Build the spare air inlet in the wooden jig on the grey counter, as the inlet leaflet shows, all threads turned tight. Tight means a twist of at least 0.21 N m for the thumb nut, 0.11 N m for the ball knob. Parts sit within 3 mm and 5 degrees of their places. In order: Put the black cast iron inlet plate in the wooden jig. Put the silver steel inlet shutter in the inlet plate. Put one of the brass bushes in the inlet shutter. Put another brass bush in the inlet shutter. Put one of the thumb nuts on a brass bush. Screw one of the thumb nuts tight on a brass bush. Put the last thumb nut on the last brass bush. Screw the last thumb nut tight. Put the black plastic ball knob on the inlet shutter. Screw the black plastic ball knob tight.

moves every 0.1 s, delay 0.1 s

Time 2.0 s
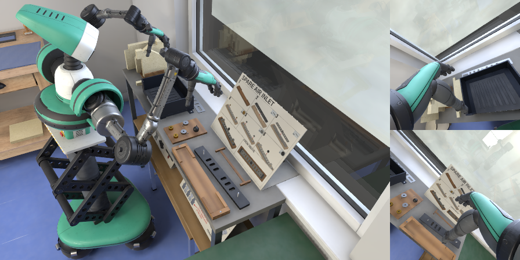C541 R502658479500600500579500562096t515488623i521606624m504606625r487607622l472604602e446677429 L453675596499600499421499438096t515512623i521394624m504394625r487393622l472396602e371648635

hold
B500499500
B499495498
B497490496
B496484494
B495479493
B494474491
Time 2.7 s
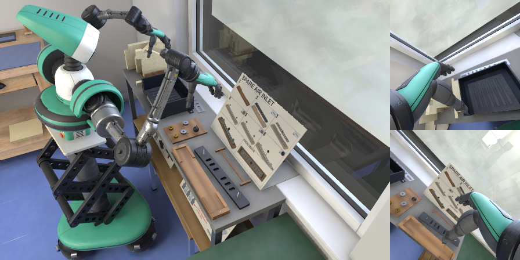C541 R503658473500600500579500561096t515488623i521606624m504606625r487607622l472604602e447677423 L456675591500600499420499439096t515512623i521394624m504394625r487393622l472396602e375648630

L501500499 B492469489
R500500499 B491465487
B490460486
B490457485
B489453484
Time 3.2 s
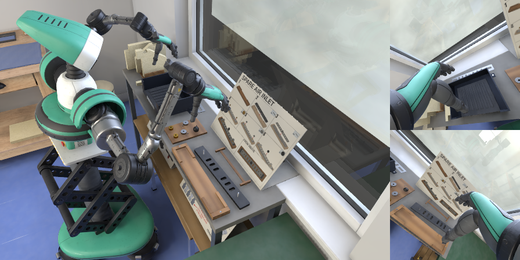C541 R508658454500600500582500558096t515488623i521606624m504606625r487607622l472604602e449677407 L464675574499600499418499442096t515512623i521394624m504394625r487393622l472396602e384648617

B488451482
B487449481
B486447481
B486446481
B486445480
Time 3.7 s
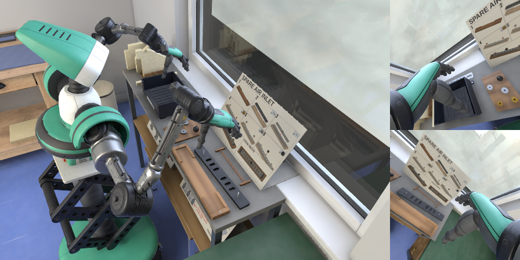C541 R513658422500600500585500553096t515488623i521606624m504606625r487607622l472604602e452677378 L477675544499600499415499447096t515512623i521394624m504394625r487393622l472396602e400648592

B486445480
B486445481
B487447481
B487448481
B487450482
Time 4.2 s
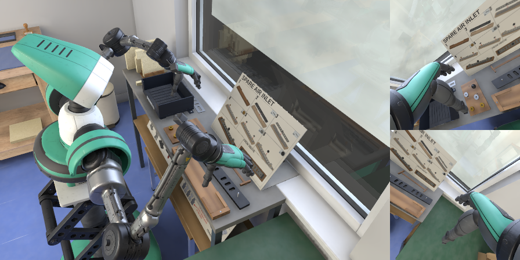C541 R517658385500600500588500547096t515488623i521606624m504606625r487607622l472604602e452677347 L489675510499600500412499453096t515512623i521394624m504394625r487393622l472396602e415648563

B488453483
B489456484
B490459486
B491464487
B493469488
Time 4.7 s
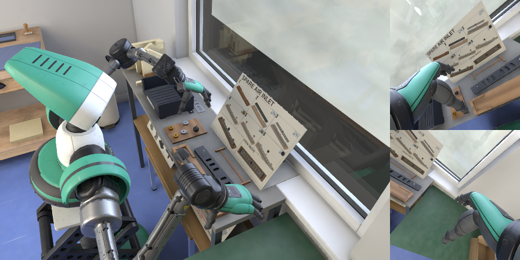C541 R517658355500600500591500542096t515488623i521606624m504606625r487607622l472604602e451677320 L497675480499600500409499458096t515512623i521394624m504394625r487393622l472396602e426648538

B494473490
B495477492
B495482494
B497488496
B498494498
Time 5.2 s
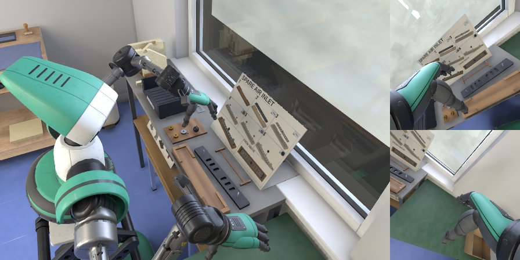C541 R517659336500600501592500538096t515488623i521606624m504606625r487607622l472604602e450677303 L501675463499600500408499462096t515512623i521394624m504394625r487393622l472396602e432648522

hold
hold
hold
hold
hold
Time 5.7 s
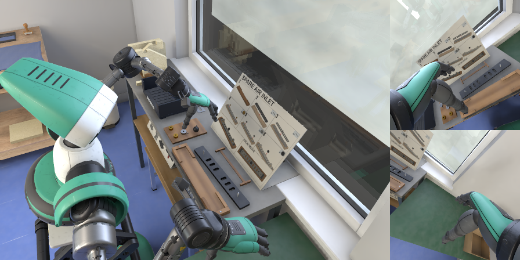C541 R517658336500600500592500538096t515488623i521606624m504606625r487607622l472604602e450677303 L501675462499600499408499462096t515512623i521394624m504394625r487393622l472396602e433648522

hold
hold
hold
hold
Li501500500r500511501l500502501
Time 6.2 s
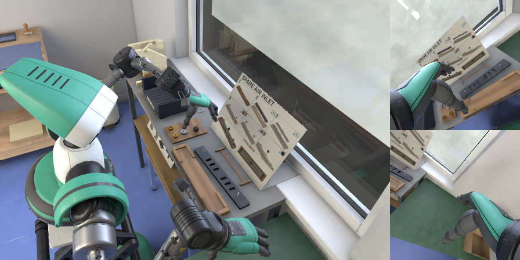C541 R517658336500600500592500538096t515488623i521606624m504606625r487607622l472604602e450677303 L501675462499600500408499462096t515512623i521394624m504394625r487393622l472396602e433648522

Li502500500m501500500r500542494l502524507
Li502500500m502500500r502563467l506554496
Lr503551448l507561468
Ll504537454
Ll502511463
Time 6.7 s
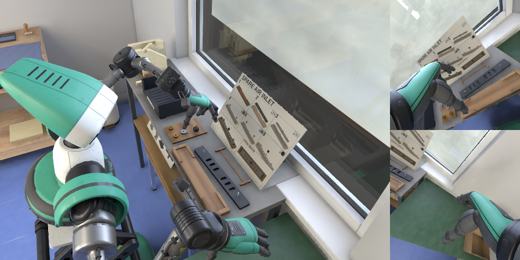C541 R517658336500600500592500538096t515488623i521606624m504606625r487607622l472604602e450677303 L501675462499600500408499462096t515512623i523394624m506394625r489457591l477450598e433648522

Ll500500484
Li501502501r500499495l501500495
L503507500t500494501i501509501m500506500l500500498
L508518499500499500500t500489501i500514501m500512500
L514532498500498500500t500489501i500512500m500512500
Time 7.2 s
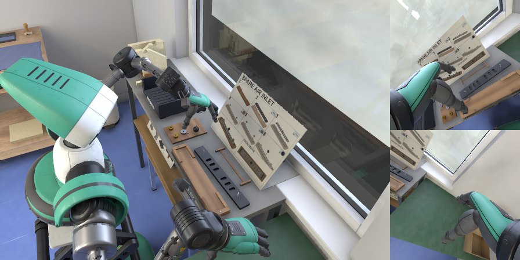C541 R517658336500600500592500538096t515488623i521606624m504606625r487607622l472604602e450677303 L502676462499600500408499462096t515511623i524398625m506395625r490460567l479461560e433649522

L519542497500497500500t500488500i500510500m500512500
L522549496500497500500t500487500i500504500m500512500
L524552496500496499500t500494500i500505500m500505500e514519493
L523552496500496499500t500495500i500504500m500505500e515518490
L523550497500496499500t500499500i500499500m500501500e515519489
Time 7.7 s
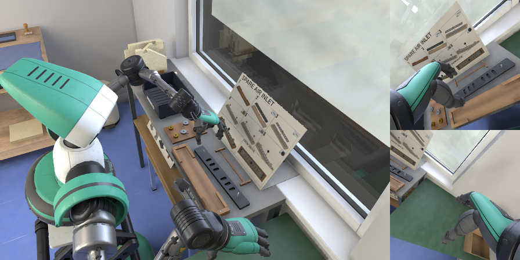C541 R517658336500600500592500538096t515488623i521606624m504606625r487607622l472604602e450677303 L512699460499600500410499457064t515492624i524414626m506414625r490460566l479461560e440659519

L520546497500497499500t500489500i500503500m500506499r500500498l500500499e513521491
L518539497500498499500t500498500i500502500m500502500r500500499l501500500e511518491
L513529498500498499500t500491500i500506500m500505500r500500499l500500499e508514493
L509520498t500504500i500501500m501499501r500500501l500500501e506509494
L505512499e503505497
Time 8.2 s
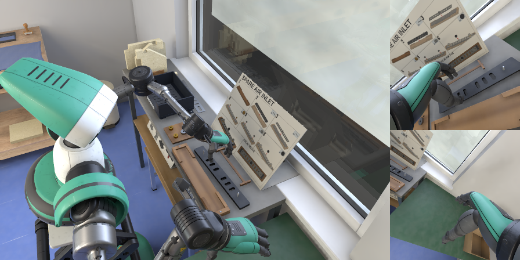C541 R517658336500600500592500538096t515488623i521606624m504606625r487607622l472604602e450677303 L521718459499600500412500453053t515486624i524417626m506418625r490460565l479461559e445666515

L503506500i500498500
L501503500
L500502500500499500500
hold
hold
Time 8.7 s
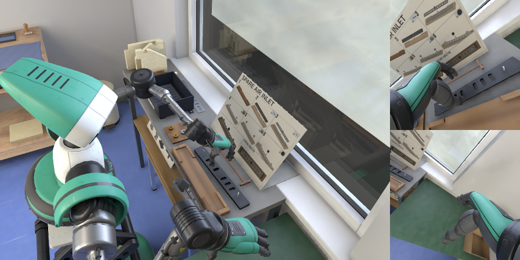C541 R517658336500600500592500538096t515488623i521606624m504606625r487607622l472604602e450677303 L522721459500600500412500452058t515490624i524417626m507417626r490460566l478461560e446667514

hold
L500505497
L500512494
L500523494
L500530497
L499533499
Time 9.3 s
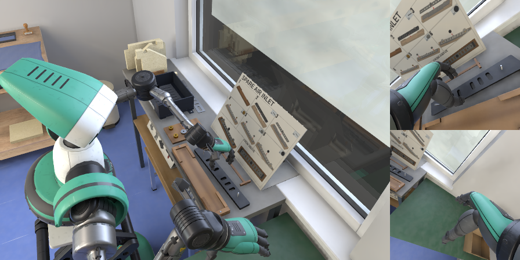C541 R517658336500600500592500538096t515488623i521606624m504606625r487607622l472604602e450677303 L522726457500600500412500452058t515490624i524417626m507417626r490460566l478461560e447670512

L499528500t500497500i500502500m500502500e501511500
L500520500500499499500t500494500m499503499r500500499l500500499e502506498
L500514500t500497500r500501500
L500507500t500495500i500505500m500505500
Lt500496500
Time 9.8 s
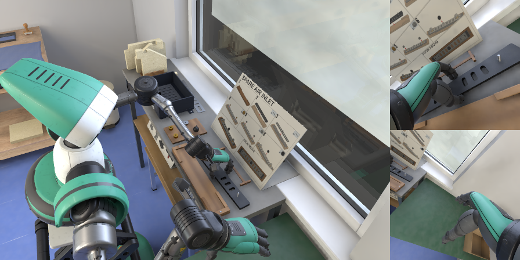C541 R517658336500600500592500538096t515488623i521606624m504606625r487607622l472604602e450677303 L522739457501600500413501451052t515486624i524419626m506420625r490460566l478461559e448675512

Li500505500m500505500l501500500
L500503501t500496500i500506500m500505500r500499500
Lt500496500i500506500m500505500
Lt500495500i500501500m500500499
L500503501500501500500m500499500
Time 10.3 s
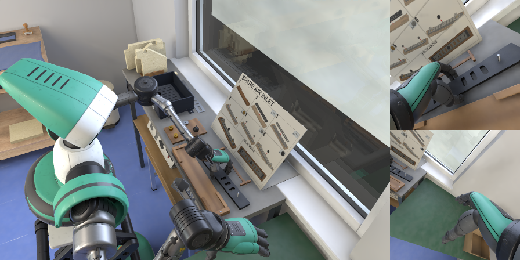C541 R517658336500600500592500538096t515488623i521606624m504606625r487607622l472604602e450677303 L522739457501600500413500451045t515485625i524425626m506425626r490460566l479461559e448675512

Lt500494500
L500501501
L500500501501500500500t500494500
L500498501t500496499i500503499m500502499
L500497501t501480496i499511498m500510497r500500498l500500499
